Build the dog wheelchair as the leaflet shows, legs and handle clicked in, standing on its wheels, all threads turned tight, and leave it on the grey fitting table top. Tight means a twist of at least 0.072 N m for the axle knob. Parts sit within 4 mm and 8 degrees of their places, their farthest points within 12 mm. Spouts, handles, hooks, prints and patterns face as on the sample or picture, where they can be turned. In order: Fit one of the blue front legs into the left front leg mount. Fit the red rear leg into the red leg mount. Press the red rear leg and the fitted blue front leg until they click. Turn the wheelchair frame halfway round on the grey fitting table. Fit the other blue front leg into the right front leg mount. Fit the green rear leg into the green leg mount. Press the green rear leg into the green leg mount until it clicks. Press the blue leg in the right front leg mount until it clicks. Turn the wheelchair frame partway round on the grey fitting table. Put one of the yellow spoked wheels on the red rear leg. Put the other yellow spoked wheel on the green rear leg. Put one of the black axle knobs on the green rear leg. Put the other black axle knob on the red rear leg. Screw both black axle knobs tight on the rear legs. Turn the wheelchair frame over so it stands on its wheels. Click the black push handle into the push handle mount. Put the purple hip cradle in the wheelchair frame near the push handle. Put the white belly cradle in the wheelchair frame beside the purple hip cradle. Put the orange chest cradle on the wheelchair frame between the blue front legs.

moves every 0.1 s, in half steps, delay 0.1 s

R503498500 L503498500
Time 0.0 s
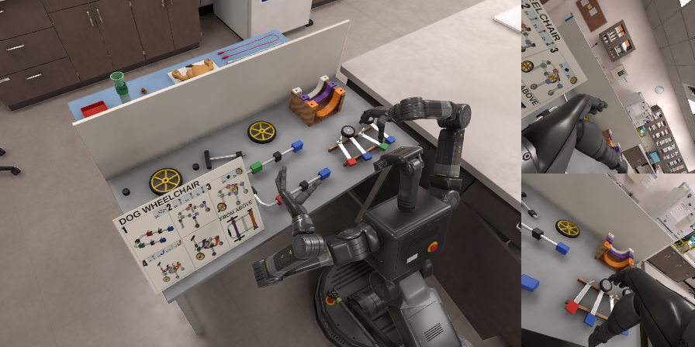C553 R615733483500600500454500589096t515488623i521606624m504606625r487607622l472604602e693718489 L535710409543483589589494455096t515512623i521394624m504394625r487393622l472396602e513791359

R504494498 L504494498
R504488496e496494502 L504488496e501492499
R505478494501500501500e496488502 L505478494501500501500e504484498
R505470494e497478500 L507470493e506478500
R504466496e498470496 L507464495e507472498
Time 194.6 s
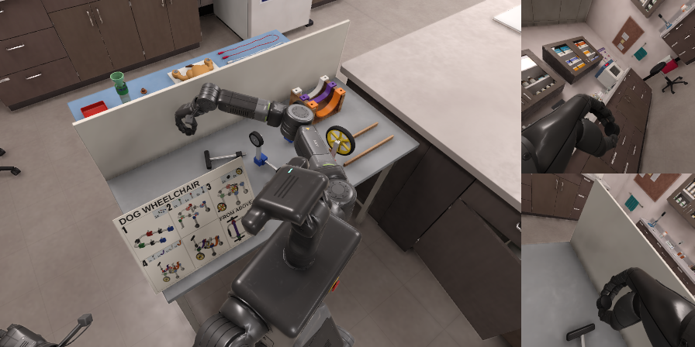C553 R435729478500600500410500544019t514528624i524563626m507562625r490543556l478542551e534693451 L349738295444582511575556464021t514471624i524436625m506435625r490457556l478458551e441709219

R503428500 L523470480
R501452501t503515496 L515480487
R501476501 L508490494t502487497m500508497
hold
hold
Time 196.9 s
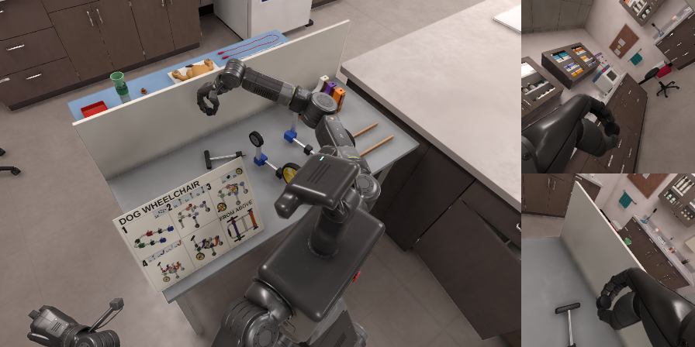C553 R460715490500600500412500548019t516529625i524563626m506562625r490543556l478542551e555686459 L369733308444582513573556461021t515472624i524436625m506436625r490457556l478458551e460711227

Rt502515496 B474444480
B472441478
B471438477
B470436477
B470435477
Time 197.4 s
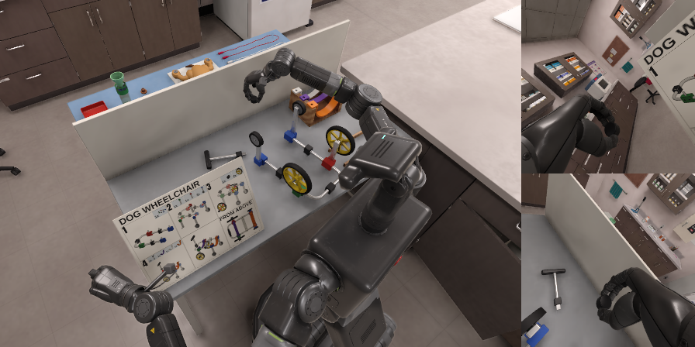C553 R503715509500600500416500555019t516528625i525563626m506562625r490543556l478542551e596686470 L399733334445582517570556455021t515472624i524436625m506436625r490457556l478458551e483711247

B469435476
B470437477
B471437477
Rt501515496m500497499 B473441479
B475445480
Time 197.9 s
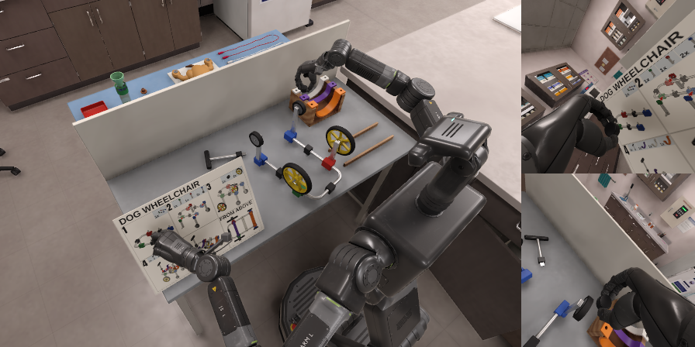C553 R554715526500600500421500562019t516528625i525563626m506562625r490543556l478542551e643686479 L435733361447582522566556449021t515472624i524436625m506436625r490457556l478458551e511711267

B476449481
B479454483
B481460486
B484466488
B488473490
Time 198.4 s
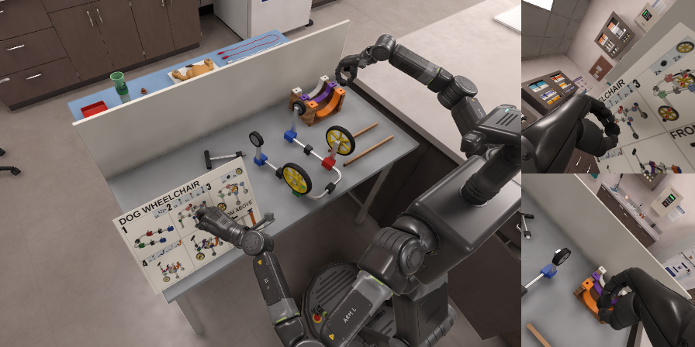C553 R597715537500600500426500567019t515529624i525563626m506562625r490543556l478542551e684686484 L466732381448582526562556445021t515472624i524436625m506436625r490457556l478458551e536711282

B491480493
B494488496
Lt500486496m500506498
hold
hold
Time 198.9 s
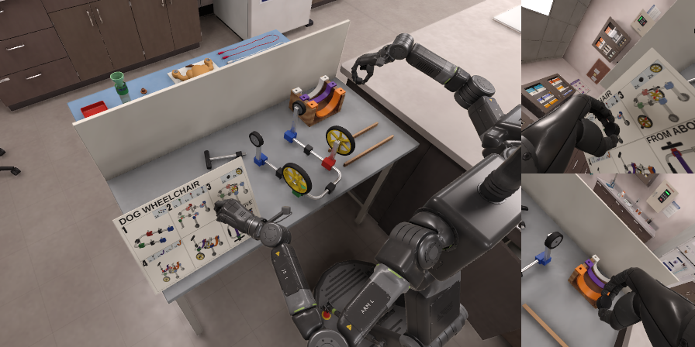C553 R609715539499600500427500569019t515529624i525563626m506562625r490543556l478542551e692686484 L475732385449582527561556444021t515472624i524436625m506436625r490457556l478458551e541711284

hold
hold
R507498501500500500500
hold
hold
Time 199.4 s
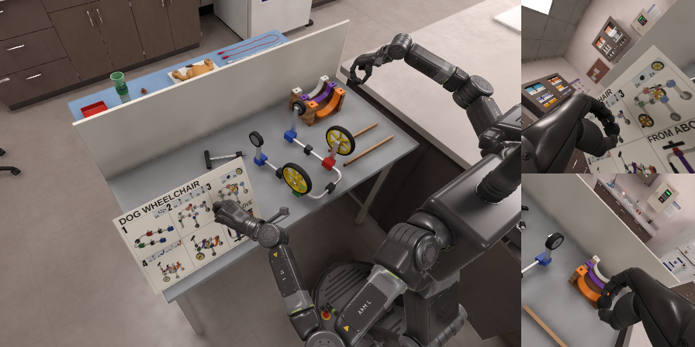C553 R607715539500600500427500568019t515529624i525563626m506562625r490543556l478542551e691686484 L474733385449582527561556444021t514472624i524436625m507436625r490457556l478458551e541711284

R501498499
hold
hold
R501500499499500501500 L507498501504498496500
R500502494497500503500 L511498502508496488500
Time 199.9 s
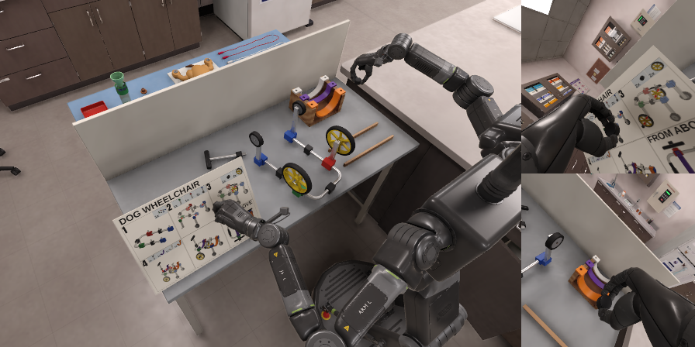C553 R607715538500600500427500568019t515529624i525563626m506562625r490543556l478542551e691685484 L474733385449582527561556444021t514472624i524436625m507436625r490457556l478458551e541711284

R497506492495500506500 L516500501512494481500
R494506489493502507500t503515496i497488497 L519502503517494475500
R492508485492502509500 L520504505518492471500
R491510483491500510500 L520504505520492469500
R491514481488500513500 L520504505518490468500
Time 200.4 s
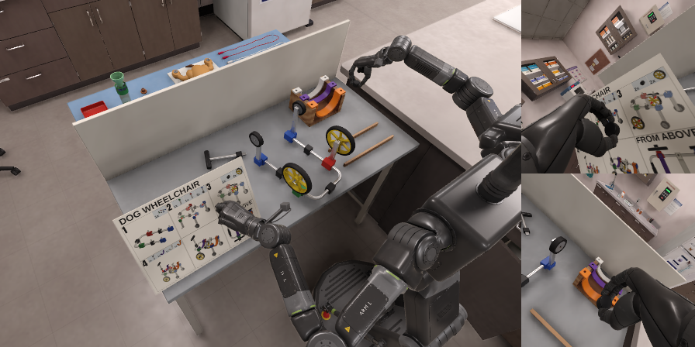C553 R605717536495600495428500569019t515529624i524563626m506562625r490543556l478542551e692687484 L478734386463586535574550454021t514472624i524436625m507436625r490457556l478458551e542713284

R489516479488502513500 L519504506518490468500e499500501
R489516479488502513500 L517506508517490469500e496496502
R491514481486502512500 L517508508517490467500
R491514481487502515500 L517508508515492465500
R491512481487502515500 L516506506514492467500
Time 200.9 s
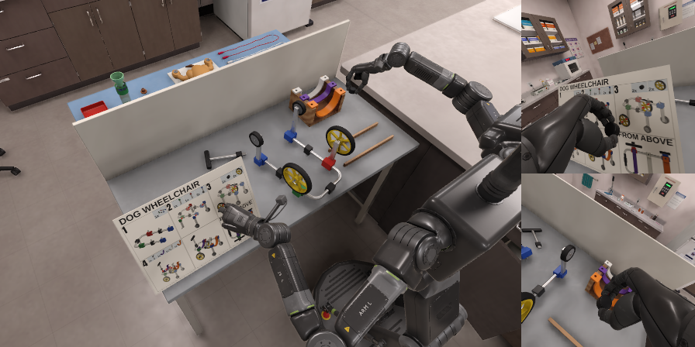C553 R601722530484597484428500570019t515529624i523563626m506562625r490543556l478542551e694692484 L483736389485587547590532469021t514472624i524436625m507436625r490457556l478458551e541713285

R492514482488500513500 L516506506514490467500
R492514482488500513500 L516506509513490465500
R492514482487502515500 L516506509511490467500
R494512483487502515500 L516506509511490467500
R496514483489502515500 L516506506511490467500e494494503
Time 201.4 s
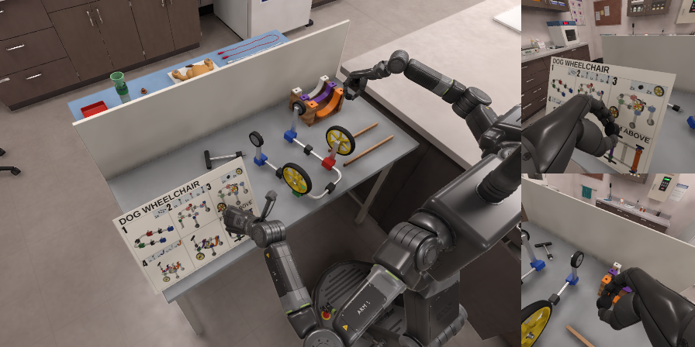C553 R598725525471592473429499571019t515529624i523563626m506562625r490543556l478542551e696698483 L488739391508581558598505480021t514472624i524436625m507436625r490457556l478458551e540714287

R496512483489500515500 L516506506511490464500
R494512483488500513500 L517506508508490464500
R495512485487502515500 L519506509508492464500
R495512485488502516500 L519506506508492464500
R497512486489500515500 L519506506508490464500t502486496
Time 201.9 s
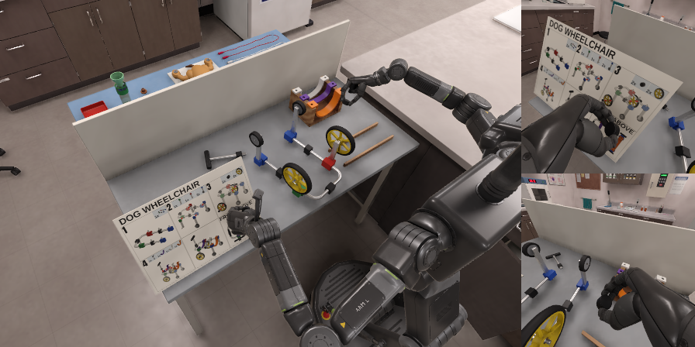C553 R595729520460584463430498572019t515529624i523563626m506562625r490543556l478542551e699703482 L492741394527570567596475488021t514472624i524436625m507436625r490457556l478458551e538712288

R498512487489500515500 L522504506505490464500
R498512487489500515500 L523504507505492464500
R498512487489500515500e511516494 L523504507505492464500
R499512489488500516500 L524506506504492463500
R501512487487500515500 L524504506503494464500t501488497i499505499m500506498e493490505
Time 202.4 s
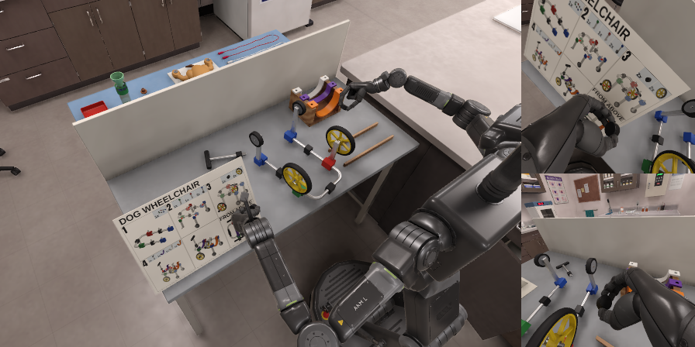C553 R593732516449573455431496572019t515529624i523563626m506562625r490543556l478542551e702709480 L498742396541553574583445493021t515472624i524436625m507436625r490457556l478458551e537712290

R501510487489500515500 L526504507501494463500t501490497i499504499m500505498e492490506
R499512489489500515500 L527504506501494463500e492492506
R499514489489500515500 L530506506500494462500
R501512487489500515500 L531504507498494463500
R502510489489500515500t501514496i498487496 L530502508497494465500
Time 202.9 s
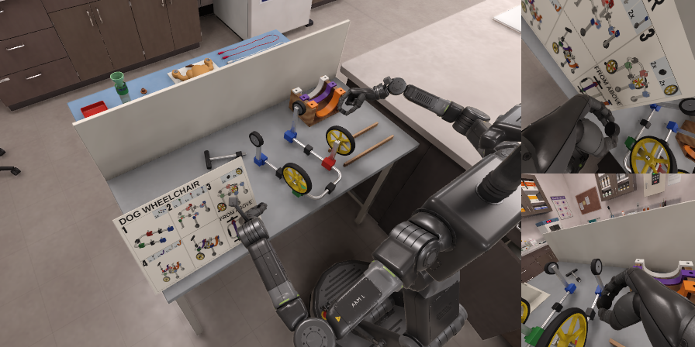C553 R592736513439559448432494573019t515529624i523563626m506562625r490543556l478542551e704717477 L506743398553534578557418497021t515472624i523436625m507435625r490457556l478458551e534710292

R502510489488500516500 L533504508495494463500
R504510490490498517500 L533504508495496463500
R505512488491498516500 L534506510494498462500
R504512487489498515500 L535504513493498464500
R504512487489498515500 L533504514491498465500
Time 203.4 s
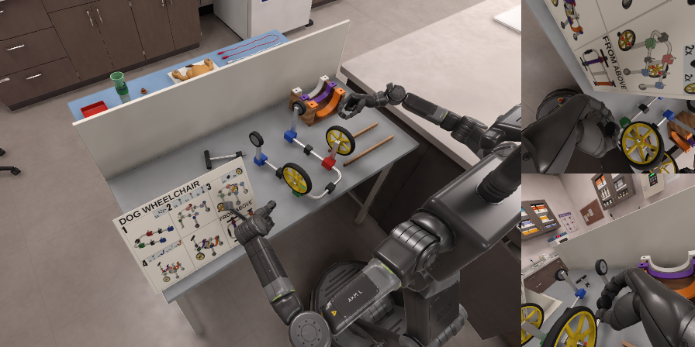C553 R593738510432546442432492573019t514528624i523563626m506562625r490543556l478542551e705724474 L514744401558519579528404502021t515472624i523436625m507435625r490457556l478458551e532708294

R505514488489498515500 L535506515490498464500
R506514487489498515500 L535506515487498464500
R508514485491498516500t504515496 L535506518486500465500
R509514484491498516500 L532506521486502465500
R509516484491496516500 L529508524484502467500
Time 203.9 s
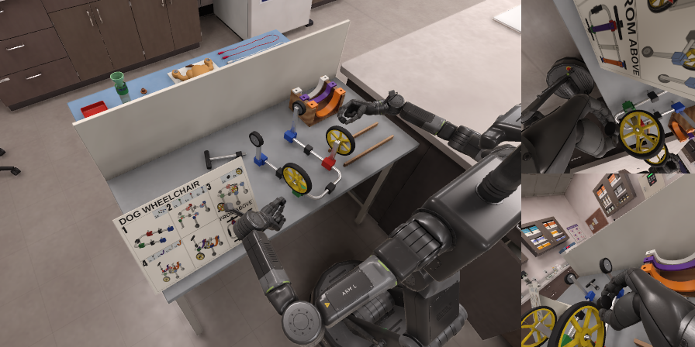C553 R593741506428531437432489573019t514528624i523563626m506562625r490543556l478542551e704732469 L522746405561507579495401513021t515472624i523436625m507435625r490457556l478458551e529712300

R508518483491496516500 L527508527483504468500
R510520483491496516500 L523508529482504470500
R512520481491496516500 L520508532480504468500
R512520481489496515500 L516508533479504470500t500490498
R512520478491494513500 L510510536477506471500
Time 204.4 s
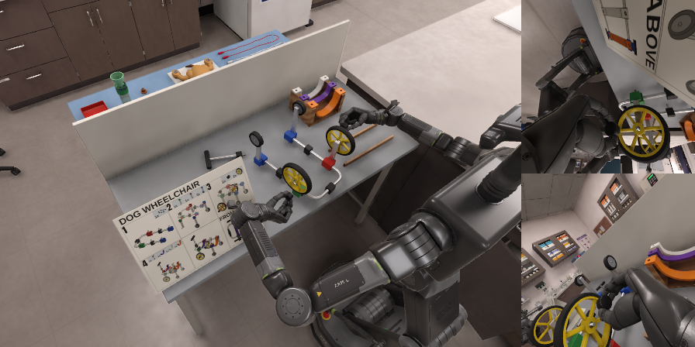C553 R595746501427514433432486571019t515528624i523563626m506562625r490543556l478542551e703741462 L529748413564501577466410529021t515472624i523436625m507435625r490457556l478458551e527723314

R512520481494494513500 L505510539476508473500
R510518483495496512500e495514485 L498508541475508474500
R508516485495498509500 L495508538478508477500
R508510488497498506500 L497506530484506482500t500488496i499505498
R507506493499498504500 L499504518488504489500t500486496i499506498m500506498
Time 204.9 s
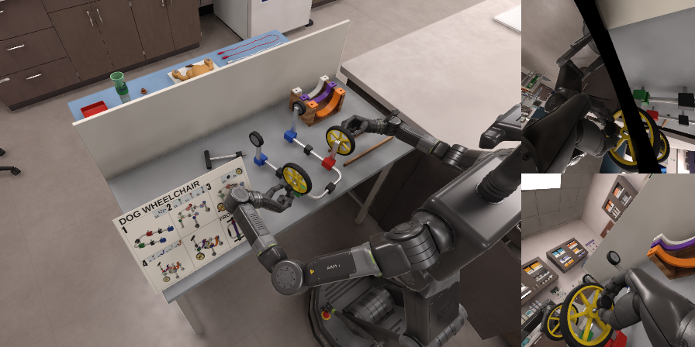C553 R598751497429502430431483570019t515528624i523563626m506562625r490543556l478542551e701746458 L529751423569500572448430549022t515472624i523436625m507435625r490457556l478458551e526729336

hold
L503498500
L501498499500498500500
R501498499
R500498497
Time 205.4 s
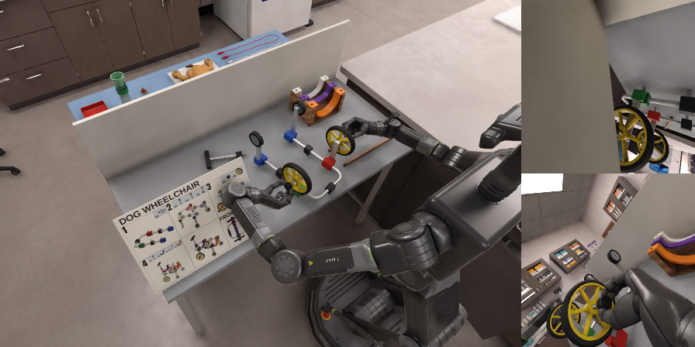C553 R598752496429500429430482569019t515528624i523563626m506562625r490543556l478542551e701747457 L529752426571500571446435554021t514471624i523436625m507435625r490457556l478458551e526729342

R498498496 L506498503
R497498492 L509498505
R494498489 L510498507
R494498489 L510498504
R494498489 L510498504
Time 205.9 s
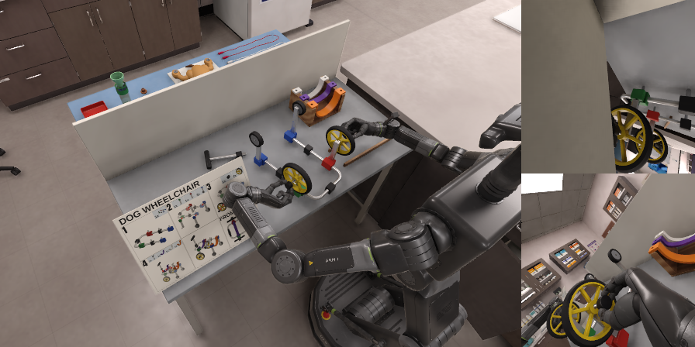C553 R597752495429500429430482569019t515528624i523563626m506562625r490543556l478542551e701748456 L530752427570500571445436554021t514471624i523436625m507435625r490457556l478458551e527729342

R494498492497500500500 L509498505499500499500
R494496492 L509498505
R494496492 L510498507
R495498490 L510498507
R495498490 L509498505
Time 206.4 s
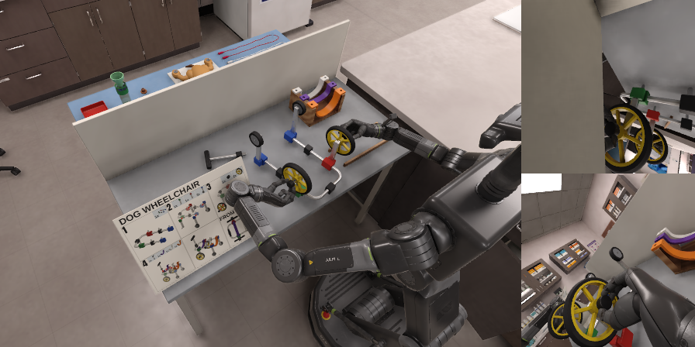C553 R595752492429499429430483570019t515528624i523563626m506562625r490543556l478542551e700748455 L532752428570500571445436554021t514471624i523436625m507435625r490457556l478458551e527730343

R494498492 L507496504
R492498490 L509498505
R494498492t502515496 L507498504t502486496m499507497
hold
hold
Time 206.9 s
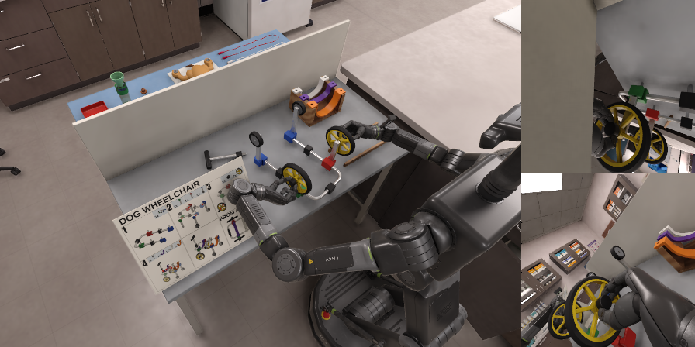C553 R593752490429499429430483570019t515528625i523563626m506562625r490543556l478542551e700749455 L533752430570500571445436554021t514471624i523436625m507435625r490457556l478458551e527730344

hold
R501498499491500489500 L503498500518500519500
R501498499478498477500 L503498500539500538500
R503498497464498465500 L503498500558500558500
R501498496457498455500e542438549 L503500500571500570500
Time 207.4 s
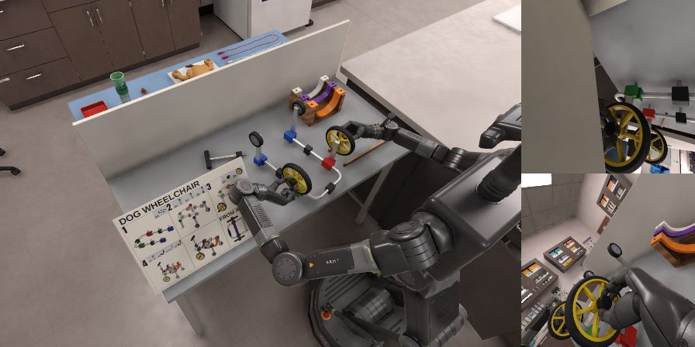C553 R593752491430500429429494570019t514528624i523563626m506562625r490543556l478542551e702747457 L533752430570500571455423544021t515471624i523436625m506436625r490457556l478458551e527730339

R500498497454500453500 L503500500577500578500
R500498497452500451500 L503500500579500580500
R501498499451500453500 L503498500580498578500
R501498499451500453500 L503498500579498577500
R501498499454498453500e485436540 L503498500576500574500
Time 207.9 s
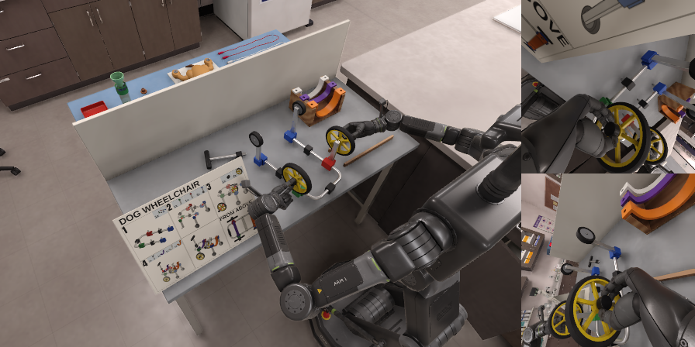C553 R593752490429499429439552560019t514528624i523562626m506562625r490543556l478542551e709730469 L533752430570500571521405479021t515472624i523436625m506436625r490457556l478458551e533733316

R500498500455498454500 L503498500576500574500
R500498500457500458500 L501500501570498569500
R501498499461500462500 L501500501562496562500
R500498497463498464500 L501500501561498558500
R499498499463498464500 L501500501561500558500
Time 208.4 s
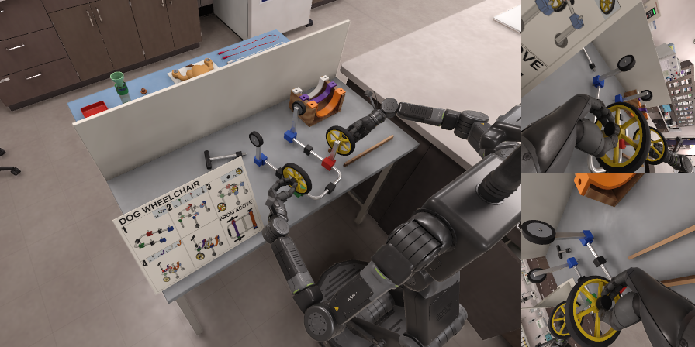C553 R593752490429500429469590531019t514528625i523562626m506562625r490543556l478542551e704717477 L534752430571501571567466434021t515471624i523436625m506436625r490457556l478458551e553750311

R499498499463498464500e454474515 L501500501562500559500e599570590
R499498499461500462500 L501500501564500564500
R499498499460500461500i499489496m501498499 L501500501568500568500t500486496m500506498
R499498499457500458500 L500500500573500572500
R499498499454498455500 L500500500577500576500
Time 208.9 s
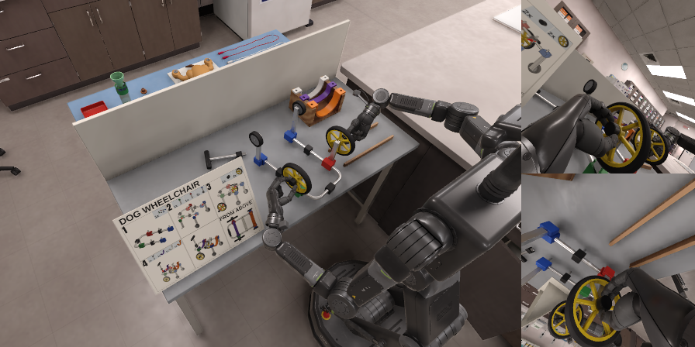C553 R594752490429500429503600497019t514528625i523562626m506562625r490543556l478542551e691711481 L534752430570501571563545437021t515471624i523436625m506436625r490457556l478458551e574765333

R499498499454498455500 L501498501576500574500
R499498499462500465500 L501498501561500561500e447472568
R499498499473500476500t505515496m499497499 L501498499543502542500
L503498497521502522500
R501498496497500497500 Lt499489497i500506499m500506498
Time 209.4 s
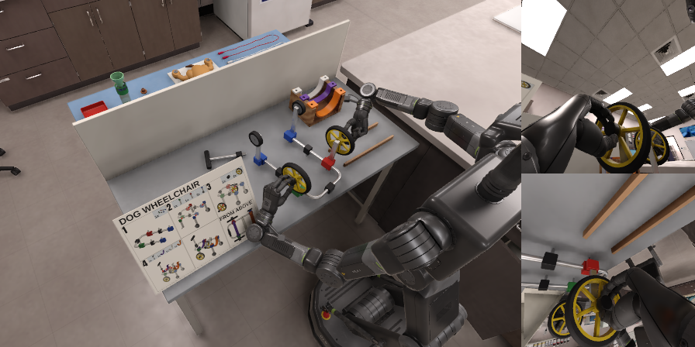C553 R593752491430500429537585464019t513528624i524562626m507563625r490543556l478542551e672710479 L533752431570499572521596480021t515471624i523435625m506435625r490457556l478458551e565761354

Lt499491498i500504499m500505499
Lt500490498i500505499m500506498
hold
hold
R500498494 Li499505499
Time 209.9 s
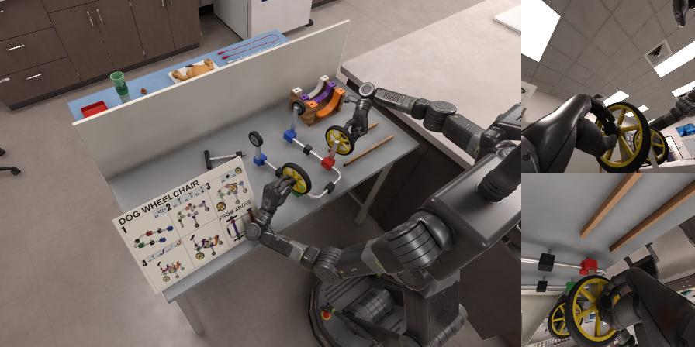C553 R593752490430500429538584462019t514528625i524562626m506562625r490543556l478542551e671710479 L534752430570500571518597483021t513471624i524436625m506435625r490457556l478458551e564761354

Rt505515496
L501496499501500501500
Lt502488497
L501498499
Rt504513497i498491497 Lt502489497
Rt502505499i499496499m500499500 Lt501495499i500502499m500502499
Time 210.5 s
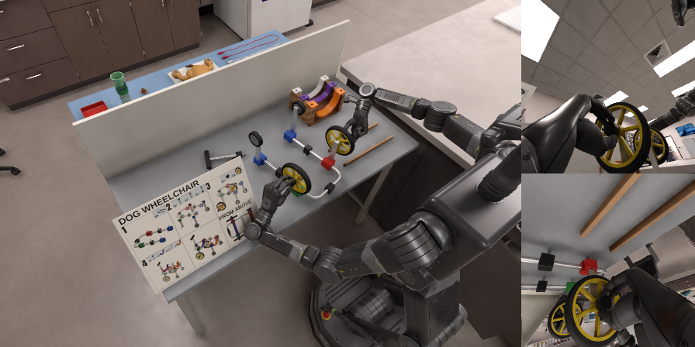C553 R593752490430500429538584462019t515528625i524562626m506562625r490543556l478542551e671710479 L533752430570500571517597483021t514471624i524436625m506435625r490457556l478458551e564760355

Rt500499500i500501500m500501500 Lt500501500i500499500m500499500
Rt500499500i500501500 Lt500501500
Rt500499500i500502500m500502500 Lt500502500i500498500m500498500
Rt500498500i500502500m500503500 Lt500502500i500498500m500498500
Rt500496500i500505500m500505500r500500501 Lt500505500i500495500m500495500
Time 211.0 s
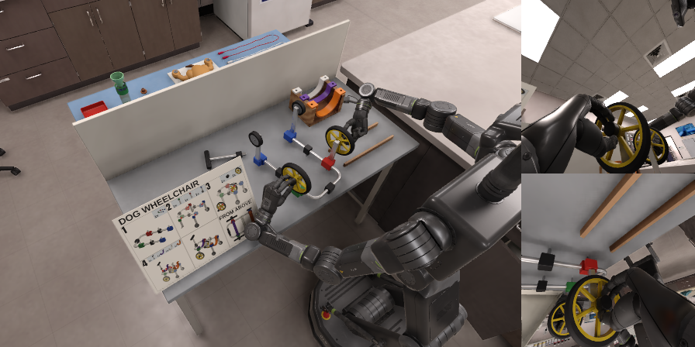C553 R593752490430500429538584462023t514526625i524564626m506564625r490543556l478542551e671710479 L533752430570500571517597483025t513473624i524434625m506433625r490457556l478458551e564760355

Rt500493500i500508500m500508500r500498503l500499501 Lt501505500i500494500m500495500r500501502l500501501
Rt501496500r500498506l501498505 Lr500502506l501502505
Rt501499500i499504500r500499504l500499504 Lr500502505l500502504
Rr500500503l500499503 Lt501501500m500499500r500502504l501502504
R501498499r500500502l501498503 Li499500500r500502503l500501505
